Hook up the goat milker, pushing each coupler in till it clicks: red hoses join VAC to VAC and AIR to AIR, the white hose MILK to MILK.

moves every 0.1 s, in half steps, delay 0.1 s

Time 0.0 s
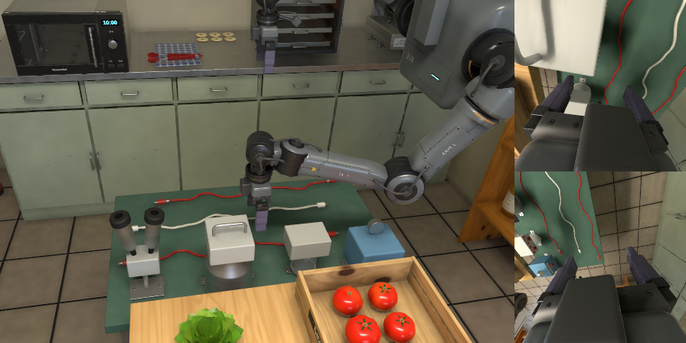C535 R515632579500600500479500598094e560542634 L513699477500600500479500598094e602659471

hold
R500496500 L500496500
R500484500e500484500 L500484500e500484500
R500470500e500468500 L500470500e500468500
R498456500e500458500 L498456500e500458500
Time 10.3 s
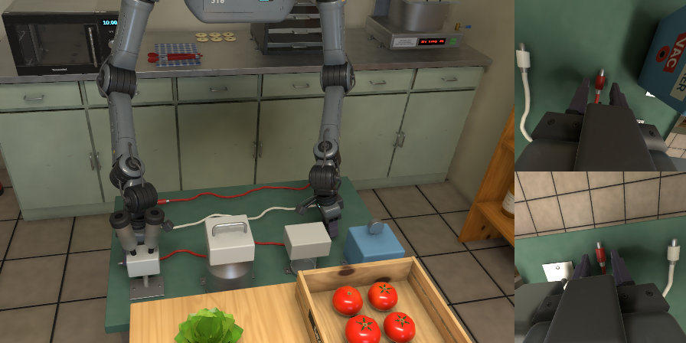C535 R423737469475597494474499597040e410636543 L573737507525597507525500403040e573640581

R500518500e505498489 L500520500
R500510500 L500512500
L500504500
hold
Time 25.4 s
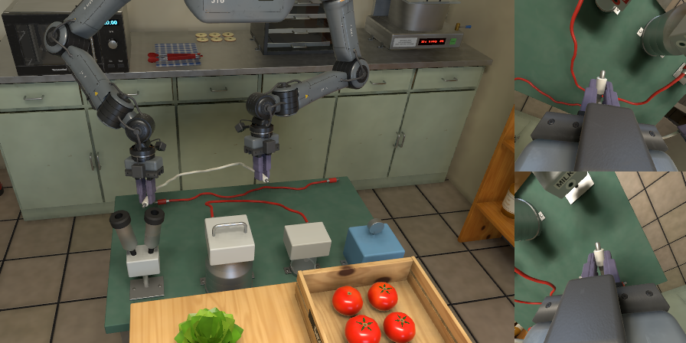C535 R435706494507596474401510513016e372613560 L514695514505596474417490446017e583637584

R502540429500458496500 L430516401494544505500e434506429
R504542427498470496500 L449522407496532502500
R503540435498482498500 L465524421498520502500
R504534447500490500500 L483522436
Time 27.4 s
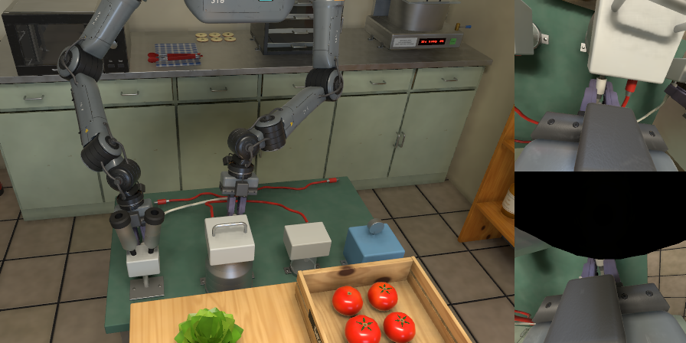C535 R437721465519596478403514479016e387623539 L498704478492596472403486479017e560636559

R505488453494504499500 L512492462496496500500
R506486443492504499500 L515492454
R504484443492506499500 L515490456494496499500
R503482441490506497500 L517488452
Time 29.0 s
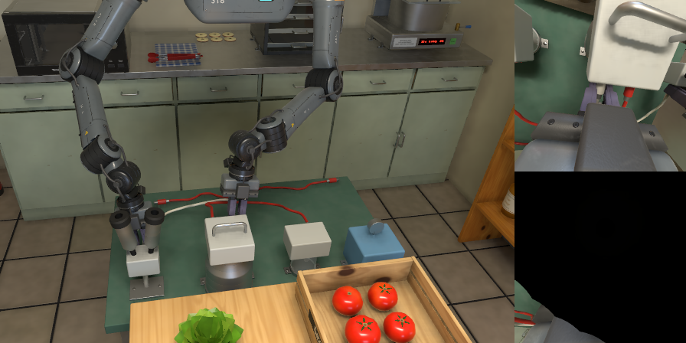C535 R438721462519596478403514479016e389623537 L498704475492596472403485479017e560636557

hold
R500502502 L500502502
R500502498500500500520 L502502500500500500520
hold
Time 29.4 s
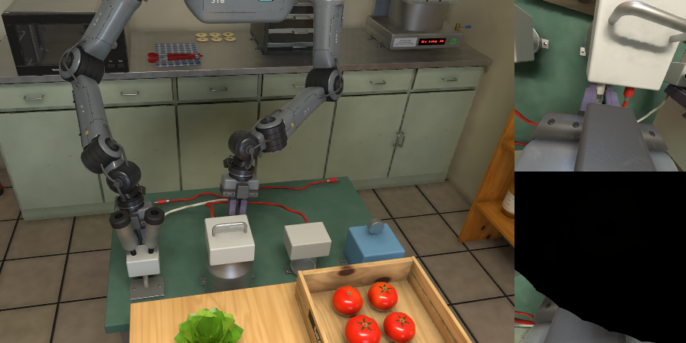C535 R438721462519596477403514479016e388623538 L498704475492596472403486479017e560636557

hold
L500502500
hold
hold
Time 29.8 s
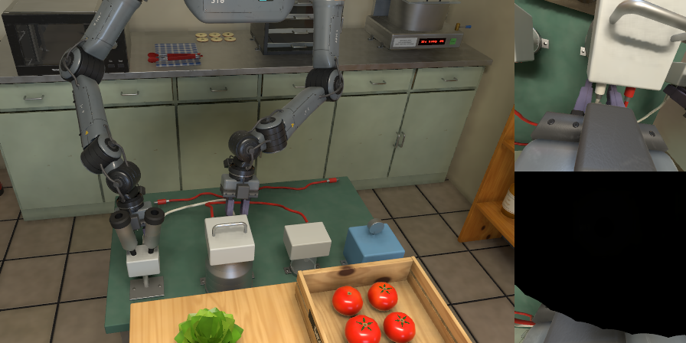C535 R438721462519596477403514479036e389623538 L498704475492596472403486479036e560636557

R500498498
hold
hold
hold
R498484514 L502484514
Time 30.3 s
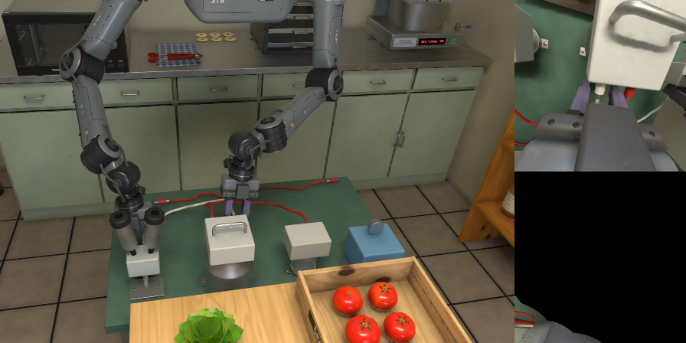C535 R438721462519596477403514479036e389623537 L498704475492596472403486479037e560635557

R495468531e466482518 L504468532
R492462551500502500500 L511466559500498500500
R492460567500506500500 L521466580500492498500
R491466582502514502500 L535472599502482498500
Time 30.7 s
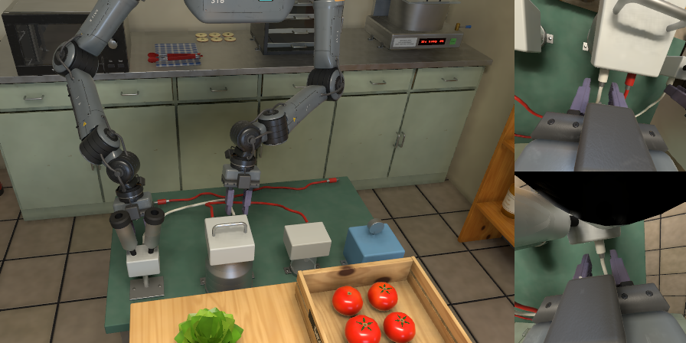C535 R437715468519596477403514480036e382620542 L499698482492596472403485479037e563638564

R490474586502524502504 L547482609504474500504
R492480587502530502500 L555492613504468498500
R494488587502530502500 L561498612504464498500
R493492579500532504500 L567504607504462498500
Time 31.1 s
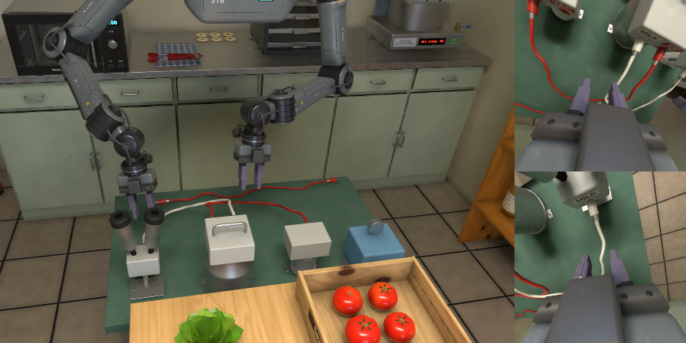C535 R435709487513596476401513496036e373614554 L509694505498596472409487461040e575640582

R495498577500534504500 L568510605504462498500
R495502577502536504500e489486544 L572516605504460498500
R496504575502538504500 L576518600504458498500
R496506569502538504500 L577522596504456498500
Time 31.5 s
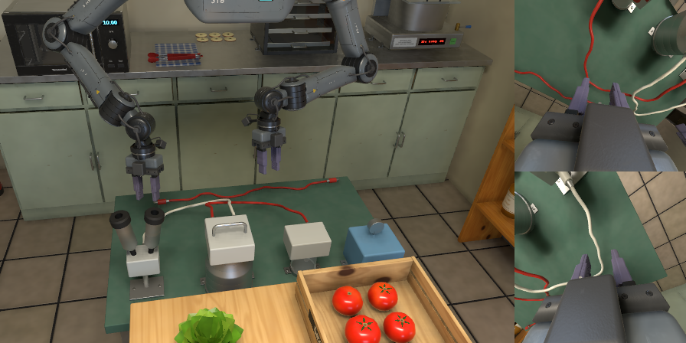C535 R433708504504597475403510522040e369611565 L524695529507597476424490436041e595632591

R498510569502540504500 L581526595504456498500
R499512564502540504500 L583528591504456498500
R501514560500542504500 L586532587504454498500
R500518556500542504500 L586536583506452497500
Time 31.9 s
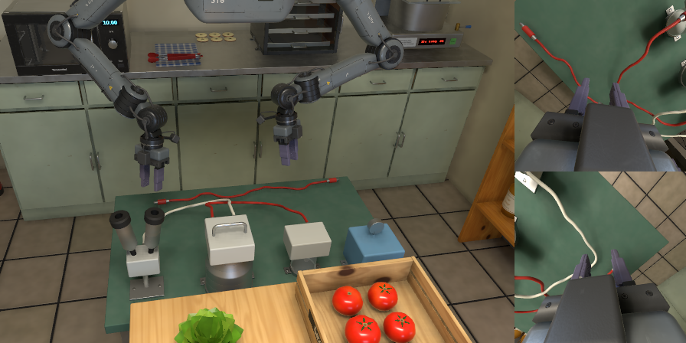C535 R433710519494597477414507550040e370611574 L542701549516597482449493414041e612620594

R502520552502542504500 L588540581506452497500e528460567
R503522548502544504500 L587542575504452498500e517462575
R505526540502544504500 L587544561504452498500e501470582
R504532534503544506500 L583552555504452498500e482482593
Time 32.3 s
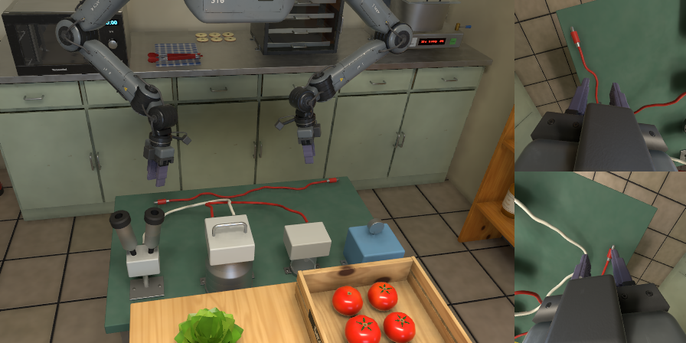C535 R433714531485597482435504576040e374614579 L561709567523597493484496401041e619611607

R505536528503542506500 L580556547504452498500e460494595
R506538519500536504500 L567552537504458498500e445506585
R503538512500528502500 L553548524502468498500e441516565
R502534504500518502500 L534542512502480498500e450520540
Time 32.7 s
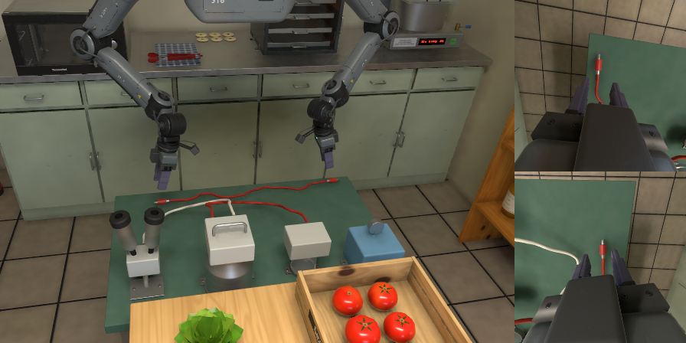C535 R435722538477597490461501592040e382621582 L578721578525597504519499402041e611609627

R502530502500510502500 L519534506502490498500e464518520
R500520500 L508520499500496500500
R500510500 L502510500
L500504500
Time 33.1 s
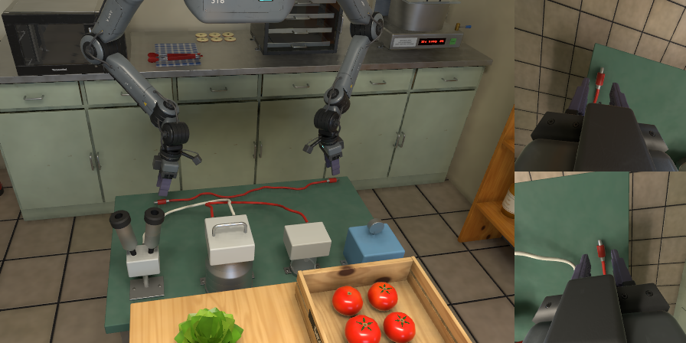C535 R435728538475596492470500595040e388625584 L583728580525597508529500404041e602613633

R500500500
hold
hold
R500514500 L500512498
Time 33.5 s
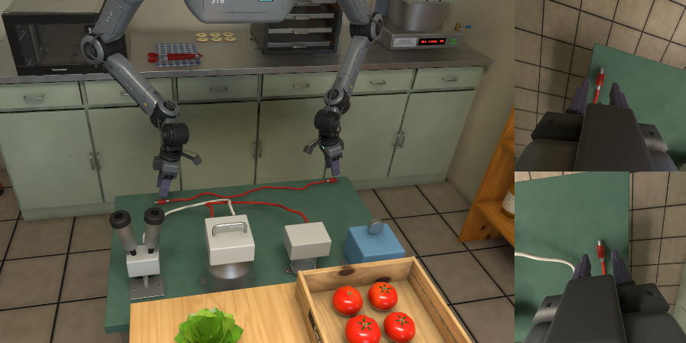C535 R435729538475596492470500595040e388625584 L583729580525597508529500404041e602613633

R500530500502502500500 L500526498500502500500
R500540500502504498500 L500536498
R500542502500504498500 L502542498500502498500
R500536502e517512494 L500538498
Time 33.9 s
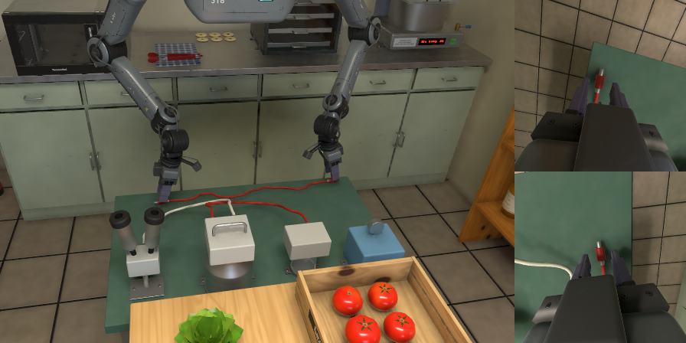C535 R435735538476597493472500596040e392627586 L583735579525597507528500404041e601616631

R500526500500502500500 L500528500
R500518498 L500518500
R500512500500500500500 L500512502
hold
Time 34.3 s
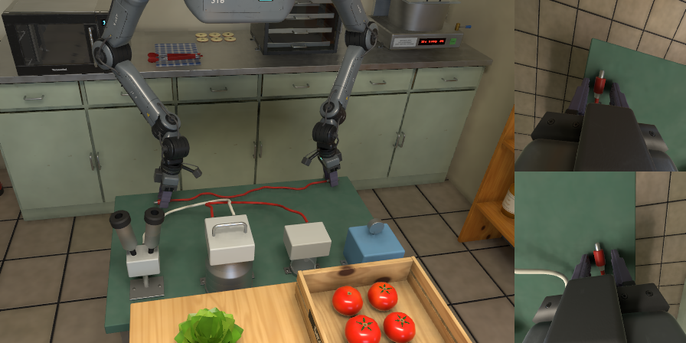C535 R435741538475597493473500596040e395629585 L583741579525596507528500404041e598620628

hold
R500502500500500500460 L500502498500502500460
hold
hold
hold
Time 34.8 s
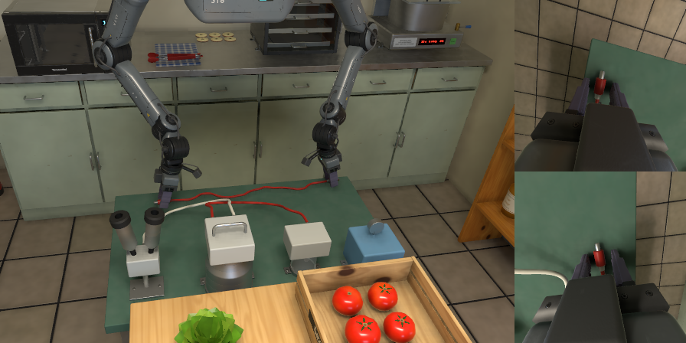C535 R435741538476597493473500596040e395629585 L584741579526596507527500404040e598620628

L500502500
hold
hold
hold
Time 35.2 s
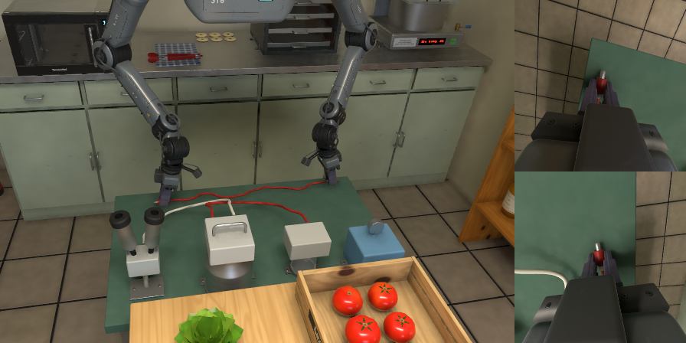C535 R435741538476597493473500596016e395629585 L583741579526596507527500404017e598620628

hold
hold
R502484500 L498492500
R506462501 L496482498
R515438504500494500500 L494470499498504500500
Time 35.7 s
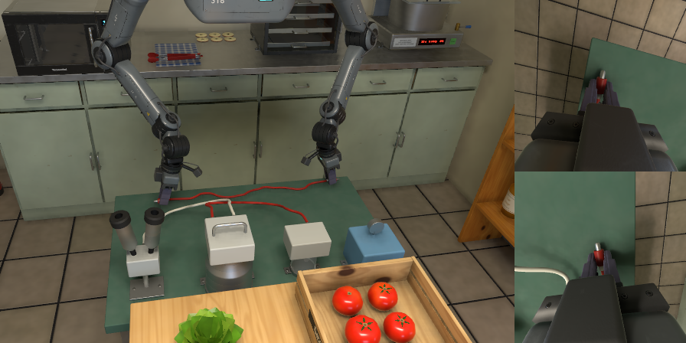C535 R435740538476597493473500596016e395629585 L583740579525596507527500404017e598620628

R527420505500486500500 L488462497498514502500e530476501
R549408503498476498500 L483458490498526502500
R566406501498466496500 L482458480496536502500
R574418500500462496500 L483464478496542502500
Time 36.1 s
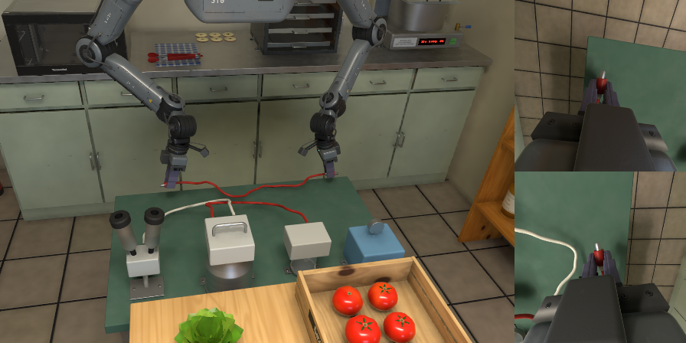C535 R444720539478597489460502591016e386625578 L580731578525597502513499401017e604615628

R578432499500460496500 L485472476496544500500
R584444495498458496500 L488478467496544500500
R585452488498458498500 L490484461496546502500
R593462483500456496500 L493488457496546504500e527490469
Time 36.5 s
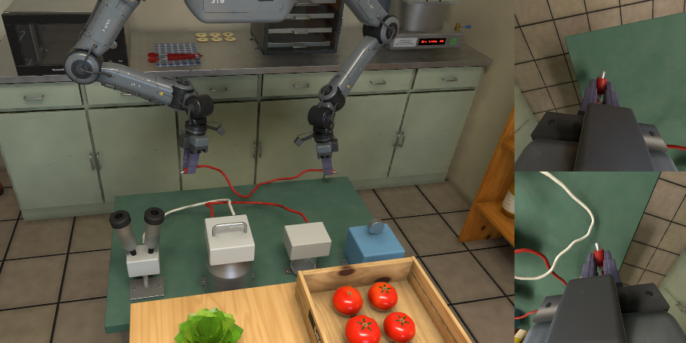C535 R461706538485597481434505575016e386625549 L577725571523597491479496402017e612611622

R596470481500456496500 L499492452496546502500e524492467
R596478477498456496500 L502496445496548502500
R599484467497456494500 L503498439496548502500
R600492462499456494500 L509502435494546503500
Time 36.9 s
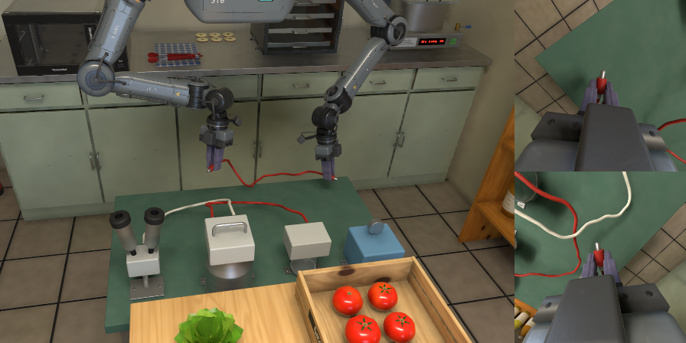C535 R479700534493597476415507552016e398629537 L577724561517597482450493414017e617610616

R600500458498456496500 L512504430496546502500
R601506448497458494500 L515506422496546502500
R602512440497458494500 L520508411496546502500
R599520436498458496500 L524512409496546502500e506508447
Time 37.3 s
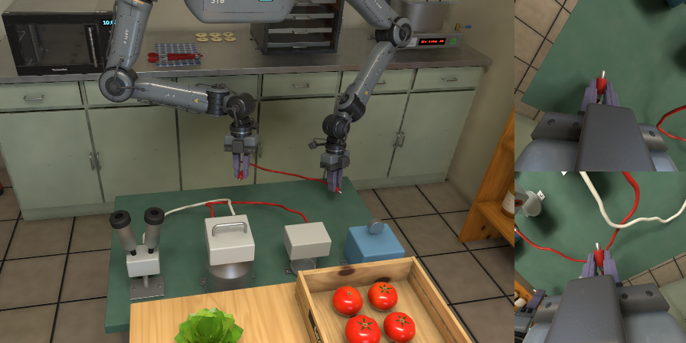C535 R504700523506597475402511517016e410636545 L580725543507596473420489441017e619610608

R597526429498460496500 L528514406496544502500e503510441
R592532423497464494500 L531514400496540502500
R584538422497466494500 L531516400498536502500
R568538424498476496500 L528516408498524502500
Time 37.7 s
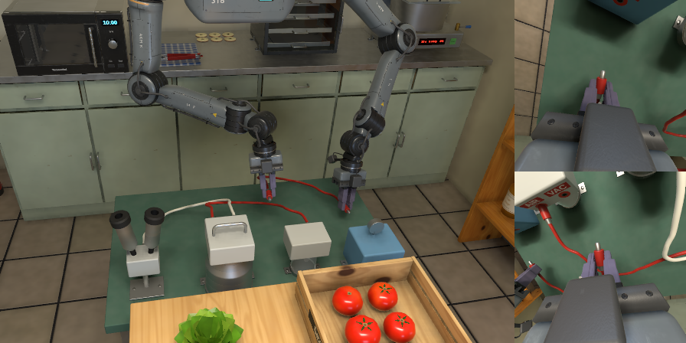C535 R525707507516596476402513488016e429641551 L586729522496595470406486470017e620613596

R553536432500488498500 L527512420498512500500
R536532446 L519512439
R523528457 L515508454500502500500
R513520470 L509506469
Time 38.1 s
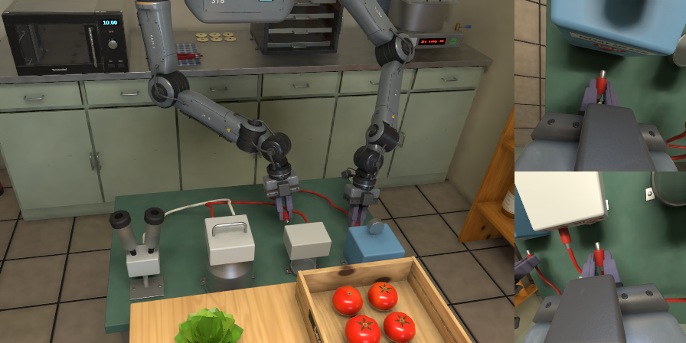C535 R535715494519596478403514479016e445640546 L591731506493595470403486479017e616617584

R508512481 L506504481
R503506490 L503502490
R499504494
L500500498
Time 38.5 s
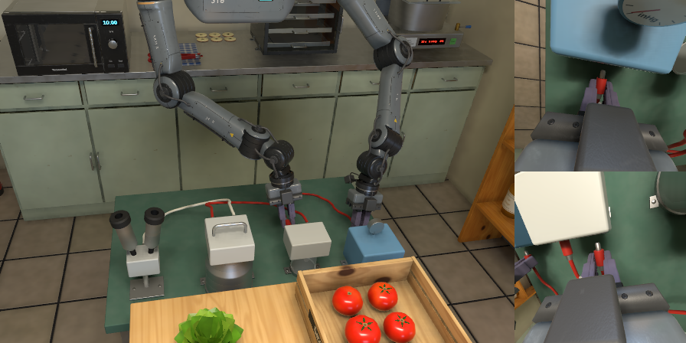C535 R537717490519596478403514479016e450638544 L593732502492595470403486479017e614618581

hold
hold
R501498492 L501498494
R504498485500498500500 L503498490502498498500
R504498485 L504498485
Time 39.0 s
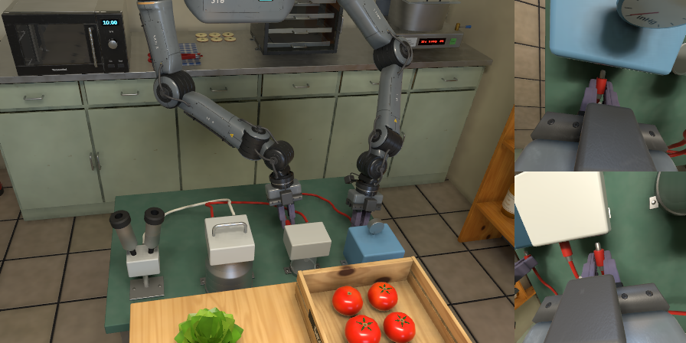C535 R537717489519596478403514479016e450638543 L592732502492595470403486479017e613619580

R503498490 L505500487
R503500492 L503500490
R505500487 L501498488
R504496479498502500500 L506496479498500500500
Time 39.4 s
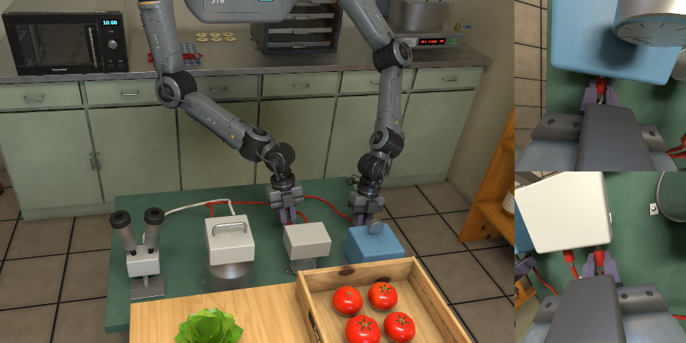C535 R538717487519596478403514478016e452638542 L593732499494595471403487478017e613619578

R505494471 L510492465494498501500
R506492461496502496500 L513488454492496499500
R507490453494504497500 L514484448e498496480
R507488453494504497500 L517482440490496497500e500496478
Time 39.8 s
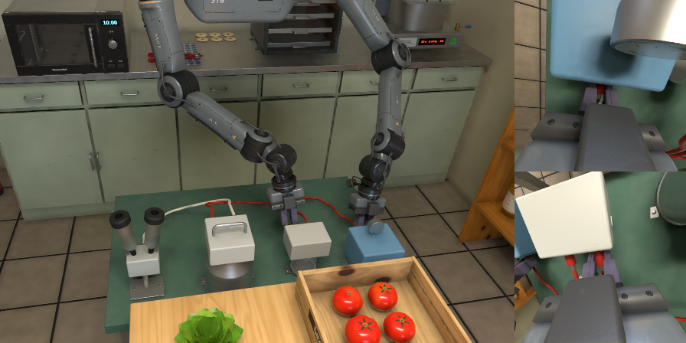C535 R538717485519596478403514479016e454637540 L594732497493595471403486478017e611620576

R508486445494504497500 L520478431488496497500
R508486443492504497500 L521476433486496498500
R508484443 L522474425484494498500
R509484439 L523474421
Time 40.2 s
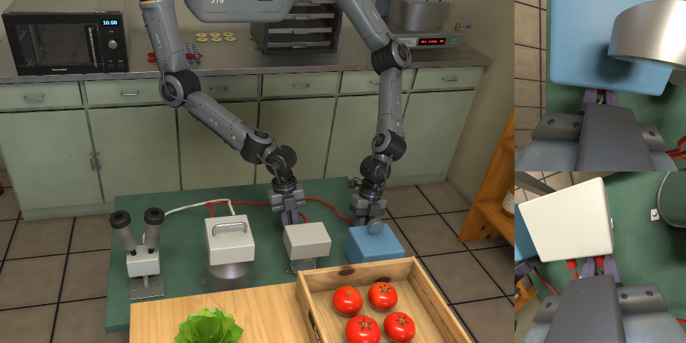C535 R539717484519596478403515479016e455636539 L594732496493595471403486479017e611619573

R509482435489506495500 L525472417
hold
R509484437 L523474421
R507488453492504499500 L518480442488494497500
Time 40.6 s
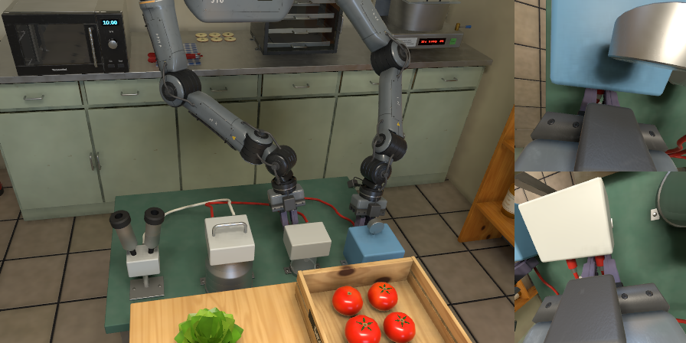C535 R538717484520596479403515479016e455636538 L594732496492596471403486479017e611619572

R503492473494502501500 L510488465492496497500
R501498490496500500500 L503496488496498498500
R498500504498498502500e490500501 L498500504498500498500
R499502506 L497502506500500498500
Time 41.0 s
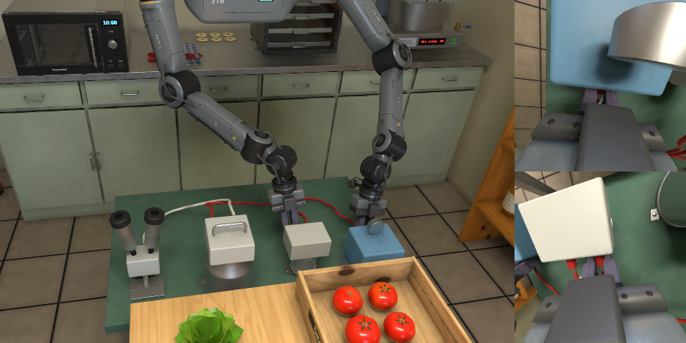C535 R538717484519596478403515479016e454637540 L594732496493596471403486479017e612619574

L497502506
hold
hold
R498500502 L498500502
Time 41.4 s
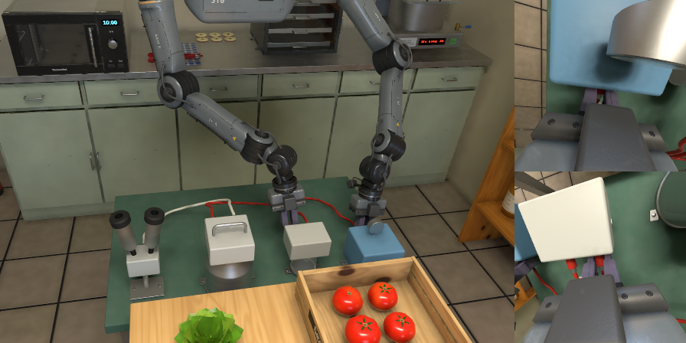C535 R538717484518596478403514479016e454636539 L594732496494596471403487478017e612619575

R500500500500500500520 L498500500498500502520
R500500500 L500500498
L500500500500500500500
hold
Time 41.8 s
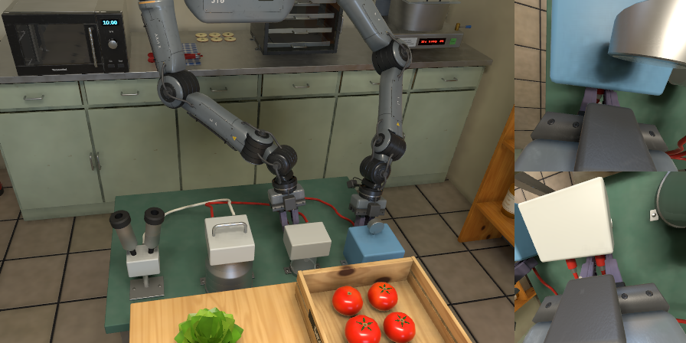C535 R539717484519596477403514479028e454636539 L594732496493595470403486478017e612619575

hold
L500500500
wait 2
R497482508 L499480510
R494460521 L497460523
